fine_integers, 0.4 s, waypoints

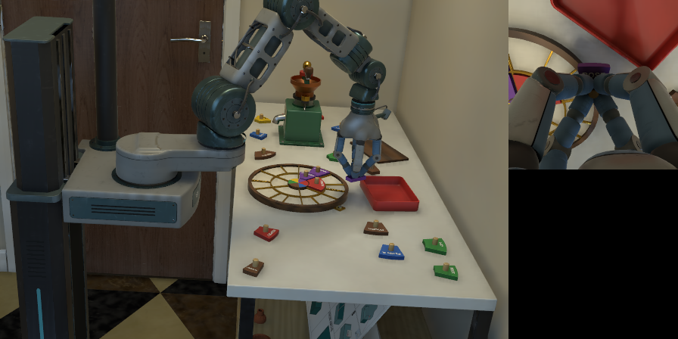R 569 209 87, 1 0 -100, -9 -100 0, 7, tips 0 -12 157, 13 0 157, 0 13 157, -13 0 157. Base. Camera 261 -1421 783, 3 92 -40, 100 0 6
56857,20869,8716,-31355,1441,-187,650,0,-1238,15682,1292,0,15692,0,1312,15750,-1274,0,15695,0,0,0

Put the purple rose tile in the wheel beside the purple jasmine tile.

48998,30253,8313,-30872,-5675,-2,0,0,-126,15069,-423,0,14748,0,-524,14694,444,0,14747,2,0,-4
